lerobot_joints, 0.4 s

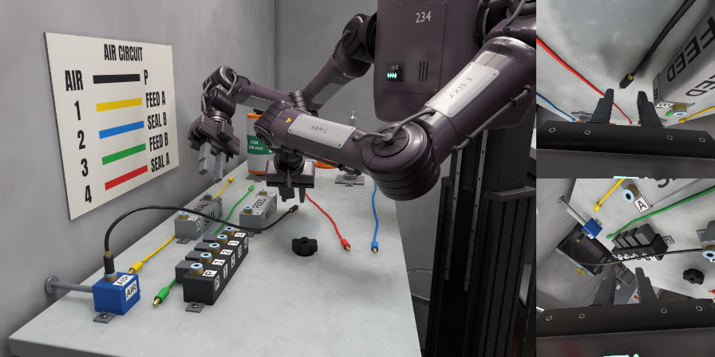R joints 13 50 -8 110 -70 3 -2, 488 -164 148, 31 75 -59, -80 -12 -58, 27. L joints 48 -3 -76 83 -69 -15 -143, 260 -244 43, -34 -54 -77, 85 -53 0, 34. Torso joints 742. Base. Camera 700 656 356, -37 -89 -26, -92 38 -1
{"right_j1.pos": 12.9, "right_j2.pos": 50.0, "right_j3.pos": -7.6, "right_j4.pos": 109.6, "right_j5.pos": -70.3, "right_j6.pos": 2.7, "right_j7.pos": -2.0, "right_grip.pos": 25, "left_j1.pos": 48.0, "left_j2.pos": -3.4, "left_j3.pos": -76.1, "left_j4.pos": 83.4, "left_j5.pos": -68.9, "left_j6.pos": -15.1, "left_j7.pos": -143.0, "left_grip.pos": 31, "t1.pos": 741.9, "forward.pos": 0.0, "left.pos": 0.0, "turn_left.pos": 0.0}

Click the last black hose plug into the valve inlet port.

{"right_j1.pos": 12.9, "right_j2.pos": 50.0, "right_j3.pos": -7.6, "right_j4.pos": 109.6, "right_j5.pos": -70.2, "right_j6.pos": 2.7, "right_j7.pos": -2.0, "right_grip.pos": 25, "left_j1.pos": 46.2, "left_j2.pos": -4.1, "left_j3.pos": -78.7, "left_j4.pos": 80.1, "left_j5.pos": -64.8, "left_j6.pos": -15.3, "left_j7.pos": -146.9, "left_grip.pos": 31, "t1.pos": 741.9, "forward.pos": 0.1, "left.pos": 0.0, "turn_left.pos": 0.0}
